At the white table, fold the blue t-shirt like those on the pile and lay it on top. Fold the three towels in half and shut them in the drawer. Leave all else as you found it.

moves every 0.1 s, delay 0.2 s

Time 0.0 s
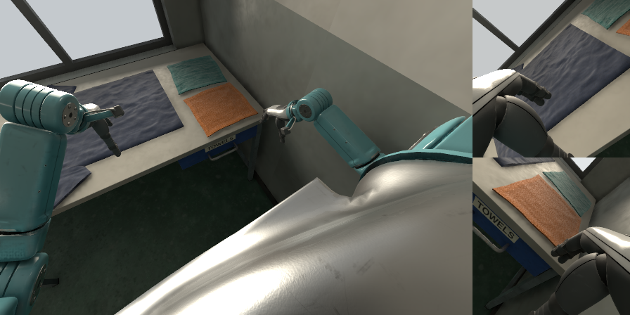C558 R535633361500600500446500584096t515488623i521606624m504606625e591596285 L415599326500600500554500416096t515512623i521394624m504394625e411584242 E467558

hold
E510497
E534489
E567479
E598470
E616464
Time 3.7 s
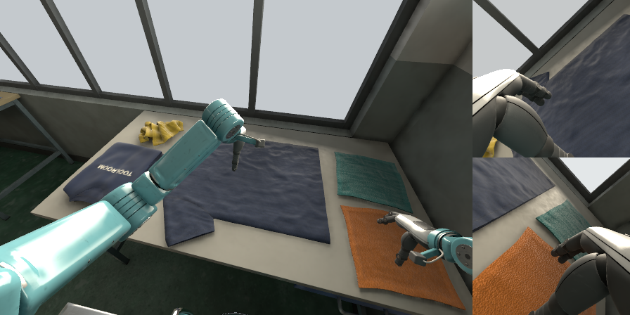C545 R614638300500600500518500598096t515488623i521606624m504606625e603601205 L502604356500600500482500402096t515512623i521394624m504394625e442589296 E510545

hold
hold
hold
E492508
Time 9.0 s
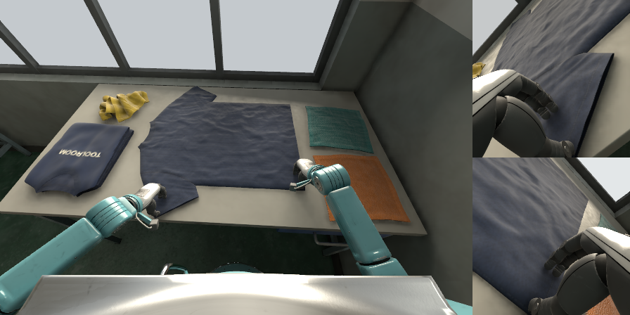C555 R559653330500600500505500600044t515518624i521577625m504577625e580610237 L434653306500600499494499400045t515483624i521423625m504423625e388592225 E500555

R500503500 L500503500
R500504500 L500503500
L500503500
L500503500
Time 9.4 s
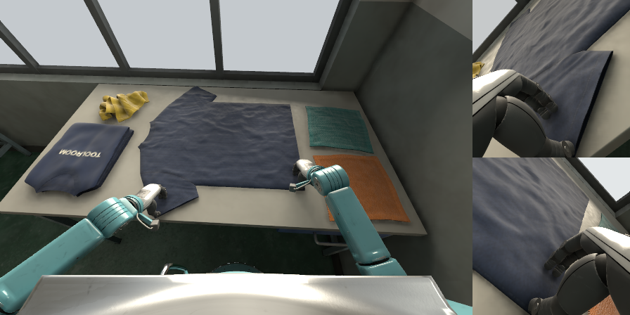C555 R559654331500600500505500600044t515518624i521576625m504577625e579610237 L434654306500600500494500400045t515483624i521424625m504423625e389592224 E500555

Ri500501500
R500503499 L500503499t500500501
hold
Rt500499501 Li500499501
Rt500502500i500498500m500498500 Lt500497500i500502500m500502500
Rt500505500i500496500m500496500 Lt500494500i500505500m500505500
Ri500495500 Li500505500
Rm500496500 Li500505500m500505500
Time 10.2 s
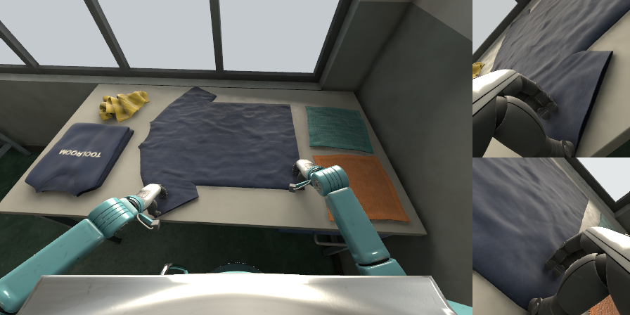C555 R559655331500600501505499600044t515518624i521576625m504576625e579610237 L434655306500600500494500400044t515483625i521424625m504424625e389593225 E500555

R500504499t500504500i500496500m500496500 L499502500t500495500i500505500m500505500
Ri500496500m500496500 Lt500494500i500505500
Rt500504500i500496500m500496500 Li500505500m500505500
R501503499t500504500i500496500m500496500 Lt500494499i500505500m500505500
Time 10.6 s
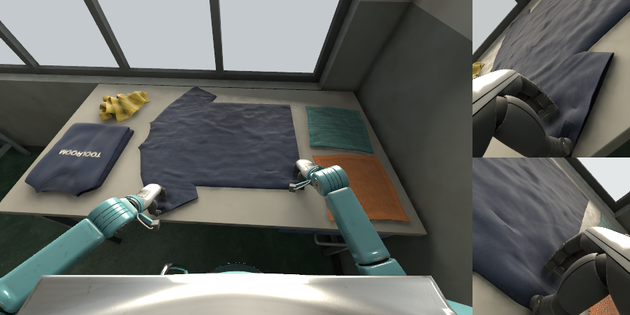C555 R559655331500600501505499600035t515522624i521572625m504572625e579610237 L434655306500600500494500400034t515478625i521429625m504429625e389592225 E500555

Rt500504500i500496500m500496500 L500503499t501494500i500505500
Rt500504500i500496500m500496500 Lt501494500i500505500m500505500
Rt500504500i500496500m500496500 Li500506500m500505500
Rt500504500i500496500m500496500 Lt500495500i500506500m500505500
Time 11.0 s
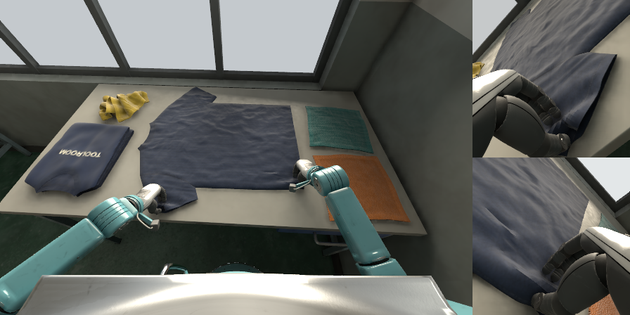C555 R559655331500600501505500600027t515525624i521567625m504567625e579610237 L434655306500600500494500400023t515472624i521435626m504435625e389592225 E500555

Rt500504500i500496500m500496500 Lt500494500i500506500m500505500
R500504499t500504500i500495500m500496500 Li500506500m500505500
Rt500504500i500495500m500496500 Lt500494500i500507500m500505500
Rt500505500i500495500m500496500 Lt500494500i500507500m500505500
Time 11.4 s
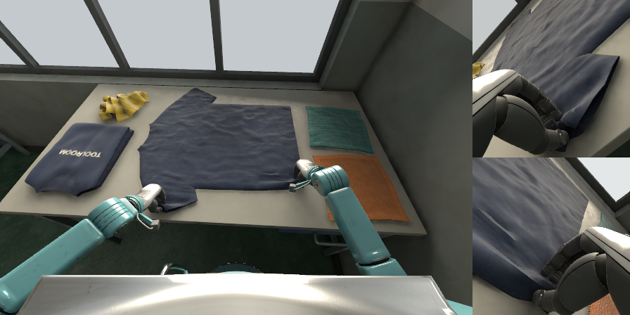C555 R559655331500600500505500600019t515529624i521563625m504563625e579610237 L434654306500600500494500400012t515467625i521441626m504440625e389592224 E500555

R500503499t500505500i500495500m500496501 Lt500494500i500508499m500505500
Rt500505500i500495500m500496501 Lt500493500i500508498m500505500
Rt500506500i500494500m500495500 Lt500492499m500506500
Rt500506500i500494500m500495500 L499503500t500497499i500504499m500506500
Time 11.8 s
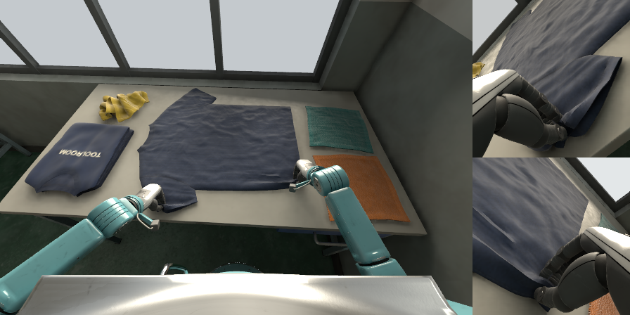C555 R559655331500600501505499600010t515533625i521558626m504558625e579610237 L434654306500600500494500400001t515462625i521447627m504445626e389592225 E500555

Rt500507499i500493499m500494499 L499503500t501494498i499505499m500502499
Rt500508499i500492498 Lt502483494i498512496m500505497
Rt501504499m500494500 Lt503471489i497518492m501508495
Ri500497499m500495500 Lt504464484i497523489m501511494
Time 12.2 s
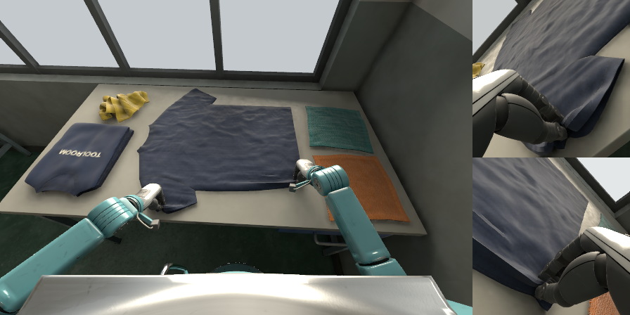C555 R559654331500600501505499600002t515536625i521553626m504553626e579610237 L434654307500600500494500400000t515462626i522449626m504449626e389592225 E500555

Rt501506499i499496499m500499500
Rt502518494i499490496m500497497
Rt503529489i498483492m501494495 L500503499
Rt504536484i497477489m501490494
Rt504535484
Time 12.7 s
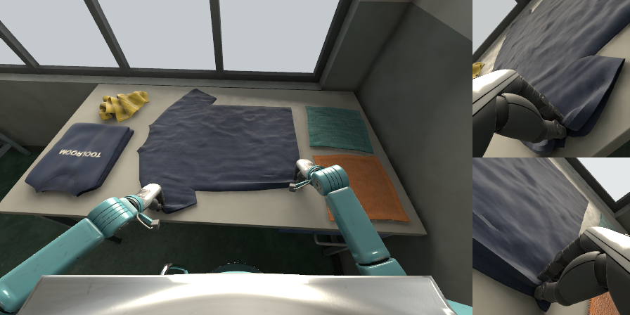C555 R559654331500600500505500600001t515536626i521552626m504551626e579610237 L434654306500600500494500400000t515460626i522448626m505449626e389592225 E500555

R501503500
hold
hold
hold
hold
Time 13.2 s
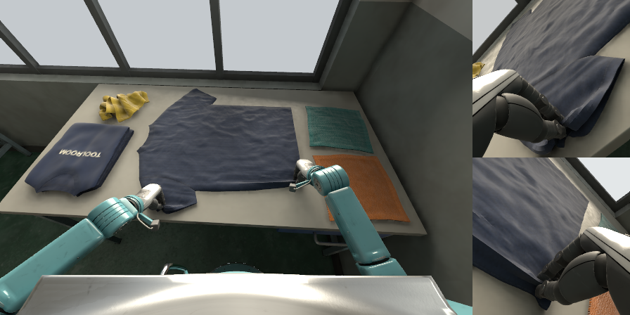C555 R559654331500600500505500600000t515537626i522552626m505552626e579610237 L434654306500600500494500400000t515460626i522448626m505449626e389592225 E500555

hold
hold
hold
R500504499
L500504500
R500503500
L499503499
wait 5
R500498496 L500498497
R500494493 L500493493
R500492488 L499491488
R499493484 L499493483
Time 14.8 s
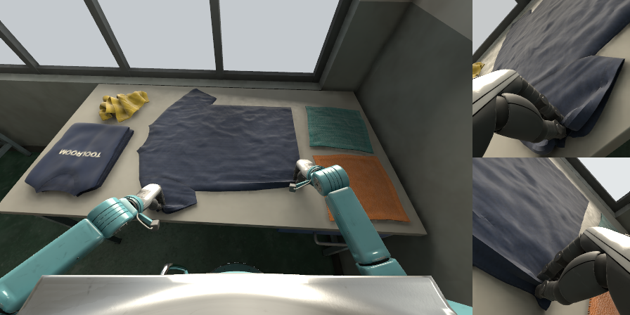C555 R559654330500600500505500600000t515537626i522552626m505552626e579610236 L434654306500600500494500400000t515460626i522448626m505449626e389592224 E500555

R499495480 L499495480
R499496478 L499496478
R499498476 L498497475
R499499474 L498498474
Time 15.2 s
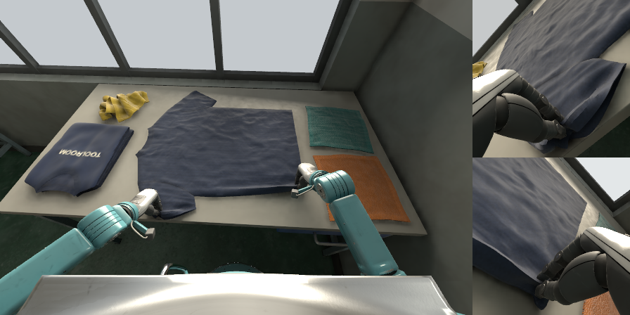C555 R558651323500600500505500600000t515537626i522552626m505552626e581610230 L434651299500600500494500400000t515460626i522448626m505449626e386589219 E500555

R499499475 L499498475
R499499476 L499498476
R499499476 L499499476
R499499476 L499499476e497487484
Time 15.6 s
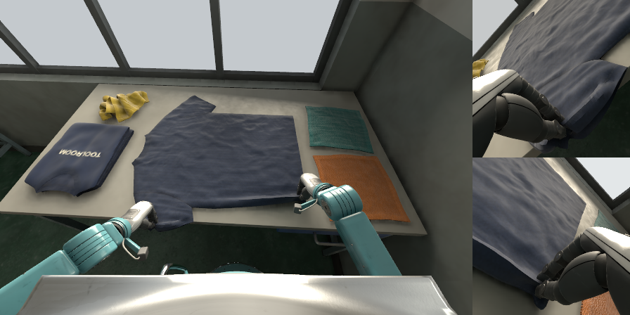C555 R558650313500600500505500600000t515537626i522552626m505552626e582609220 L433650288500600500494500400000t515460626i522448626m505449626e384584211 E500555

R499500477 L499499476e498487485
R499500477 L499499477e498487484
R499500476 L499499477e500487483
R499500476 L498500476e501486483
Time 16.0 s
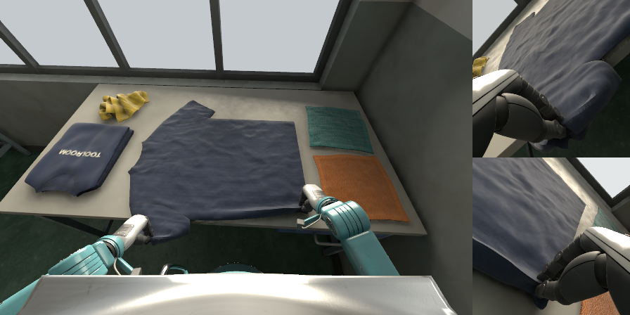C555 R557650303500600500505500600000t515537626i522552626m505552626e583606210 L433649278500600500494500400000t515460626i522448626m505449626e383578203 E500555

R499500477 L498500476e502486482
R499500478 L499500478e503487483
R499500482 L499500482e504490487
R499500487 L500500487e503493491
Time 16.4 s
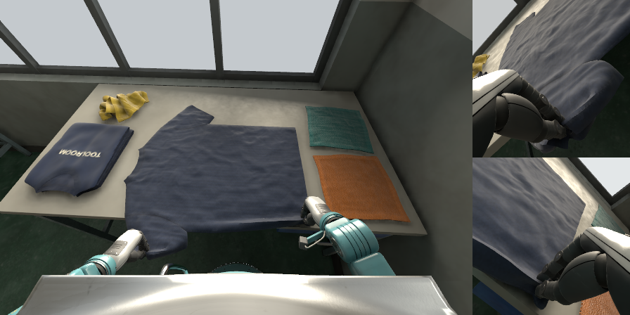C555 R557650292500600500505500600000t515537626i522552626m505552626e583603200 L432649268500600500494500400000t515460626i522448626m505449626e383572196 E500555

L499500494500500501500e501497496
R500500498
R500500500 L500500500
hold
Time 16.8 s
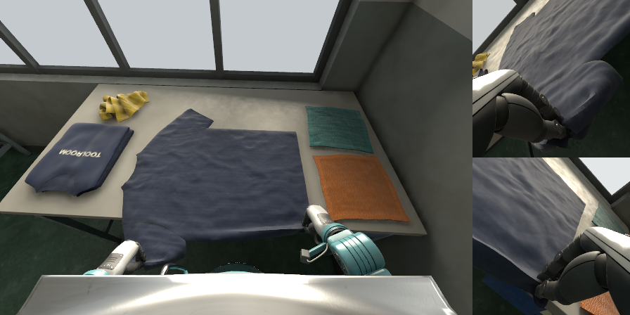C555 R557650287500600500505500600000t515537626i522552626m505552626e583600195 L432649262500600500494500400000t515460626i522448626m505449626e384569191 E500555

hold
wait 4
R500499500498500500500 L500499504496499500500
R500498501496500501500 L500497509491499500500
R500497503494500501500 L501494514487500500500
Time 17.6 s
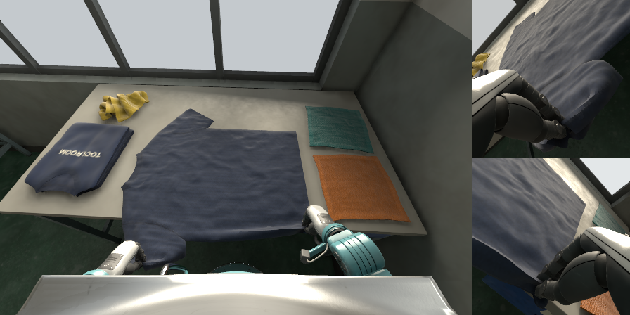C555 R557650287500600500505500600000t515537626i522552626m505552626e583600195 L432649262500600499494499400000t515460626i522448626m505449626e384569191 E500555

R501496504493501500500 L501492516484500500500
R500495504492501500500 L501490517484500501500
R500495505493500501500 L501488517486500501500
R500495505494500501500 L501487517489500500500
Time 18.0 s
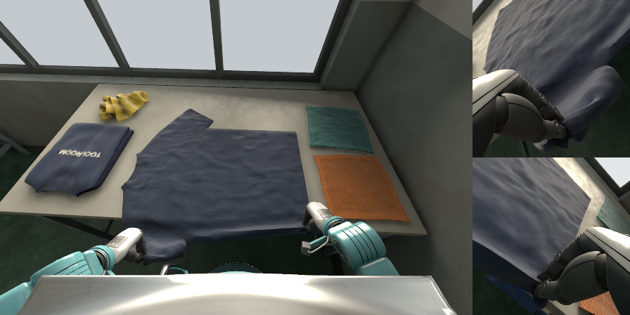C555 R557648287499600491506509599000t515537626i522552626m505552626e584602199 L432646268499598479495479402000t515460626i522448626m505449626e378572205 E500555

R501495504495500500500 L501486518492500500500
R500494505496500500500 L501484519494500500500
R500494506496500500500 L501482520495500500500
R500494507497500500500 L501479521496500500500
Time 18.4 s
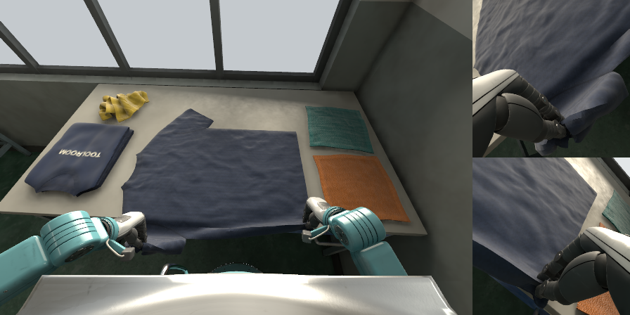C555 R557646289499598482505518598000t515537626i522552626m505552626e584605206 L432640275498594465495465406000t515460626i522448626m505449626e378578218 E500555

R501494507498500500500 L501478522497500500500
R501494508498500500500 L502478522
R501494508497500500500 L502479523499500500500
R500495509497500500500 L501480523
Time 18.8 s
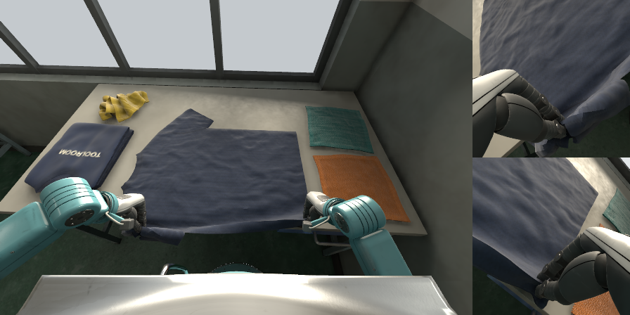C555 R557643292499598478505522597000t515537626i522552626m505552626e583607212 L433631284498592460495460408000t515459626i522448626m505449626e379582229 E500555

R500496509498500500500 L501482524
R500497509498500500500 L501483525
R501497510498500501500 L501483526
R501497511498500501500 L501485527e507499528
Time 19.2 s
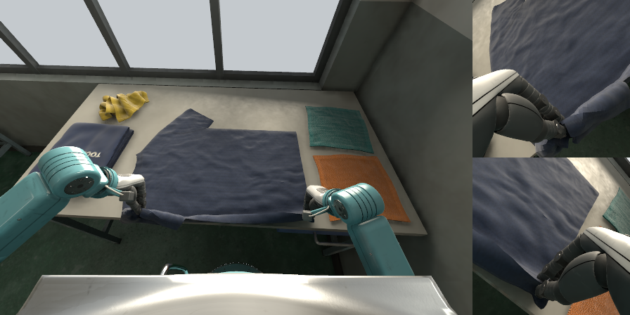C555 R557641295499597475505525597000t515537626i522552626m505552626e583608219 L433622294498591459495459409000t515459626i522448626m505449626e382584239 E500555

R501498511498500500500 L502489527e504493528
R500499510497500500500 L502494528e505494525
R500500510 L501499528
R501501510498500500500 L501503529
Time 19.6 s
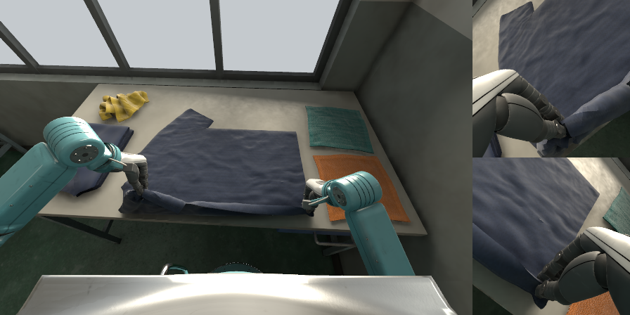C555 R557640300498596471505529596000t515537626i522552626m505552626e582609225 L434617305498591459495459409000t515459626i522448626m505449626e385584251 E500555

R501502510498500500500 L501505530
R500502510498500500500 L502507530
R500503509498500500500 L502509529
R501503508498500500500 L501510527
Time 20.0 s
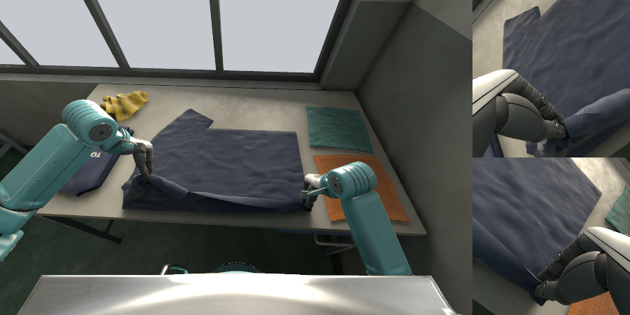C555 R557641304498595468505532595000t515537626i522552626m505552626e581610231 L434618318498591459495459409000t515459626i522448626m505449626e389584260 E500555

R501503508498500500500 L501511526
R500504508498500500500 L501513525
R500505508 L501516524
R500505507499500500500 L501519523
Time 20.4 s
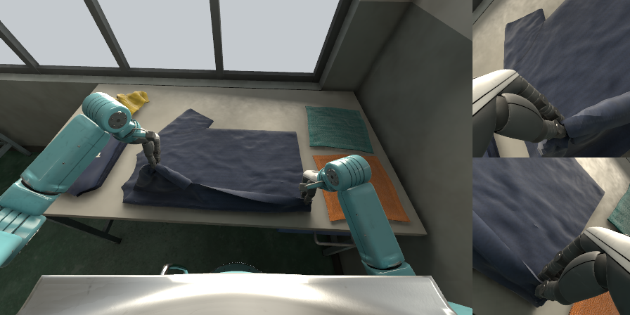C555 R558642308498594465505535594000t515537626i522552626m505552626e581610236 L435623330498591459495459409000t515459626i522448626m505449626e395585267 E500555

R500506506499500500500 L501521522502500500500
R500506506499500500500 L501523520
R500506505499500500500 L501523519e516506507
R501507505 L501524517
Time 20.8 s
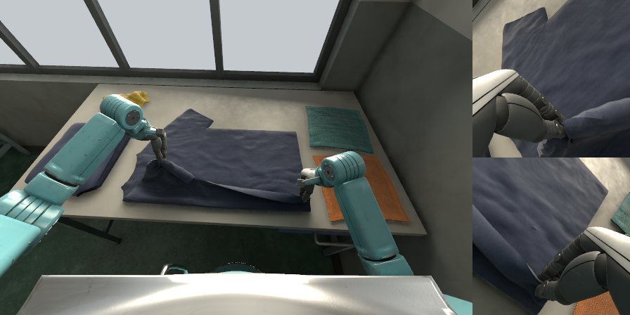C555 R558645310498593463505537593000t515537626i522552626m505552626e580609239 L435631339498592460495460409000t515459626i522448626m505449626e401586272 E500555

R501508505 L501525514502500500500
R500508504 L501526513
R500508503 L501526511
R501507502 L500521508502500500500
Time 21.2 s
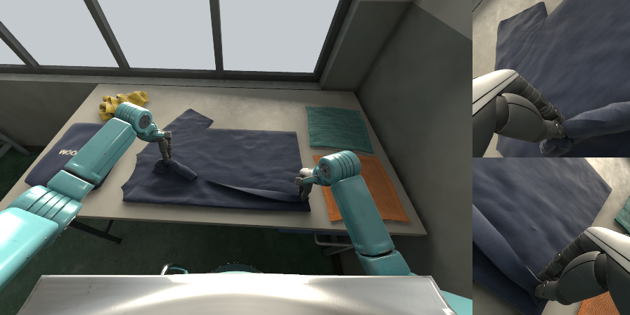C555 R558648312498593463505537593000t515537626i522552626m505552626e579609241 L436642346498592461495461408000t515459626i522448626m505449626e407588276 E500555

R501505501 L500515505
L500508502
R500501500
hold
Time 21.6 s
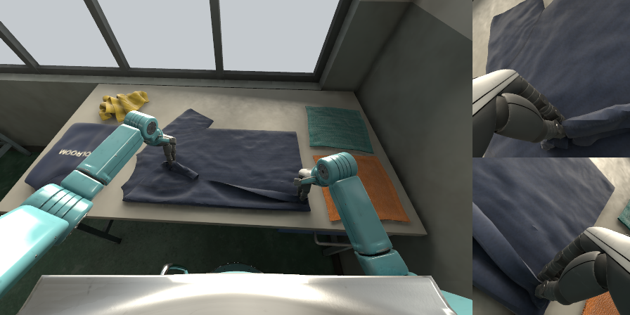C555 R558650313498593463505537593000t515537626i522552626m505552626e579609241 L436650349498593462495462408000t515459626i522448626m505449626e411589277 E500555

L500500500
hold
Rt503530486i497481491m499492495 Lt503471487i497519491m500507495
Rt501511495i499501500m499505499 Lt502491495i499502498m500494498
Rt500488499i499517500m499521501 Lt500515499i499481501m500483500
Rt500479499i499522500m500525501 L500500500500499501500t501521500i500476499m500479500
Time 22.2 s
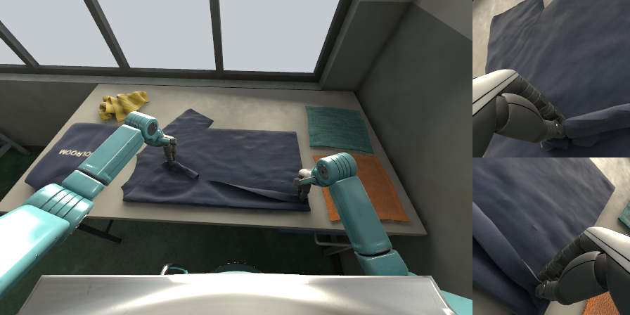C555 R558650313498593463505537593000t515537625i522552626m504552625e579609241 L436650350498593463495463407000t515459626i522448626m504448626e412589277 E500555

Rt500474500i499522499m500521500 L500500501t501528499i499475498m500482500
R500499501501499500500t500485500i500513499m500509499 L500499502501500500500t500517500i499487499m500488500
R500498502503499500500t500495500 L500498502503501499500t500507499i499496500
R500498503504500500500 L500498503504500500500
